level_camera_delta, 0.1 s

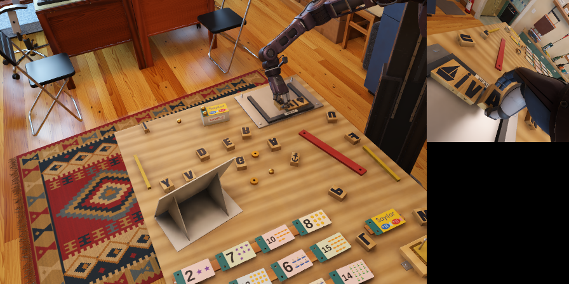R 212 944 1190, 0 100 0, 40 0 -92, 45, tips 12 10 104, 20 68 105, 5 67 105, -9 35 47, -18 35 43. Base. Camera 1005, -5 70 72, 100 7 0

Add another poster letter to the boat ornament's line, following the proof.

R500504499500500500485t501516498i500493499m500492498r500500500l500500500 B500500500
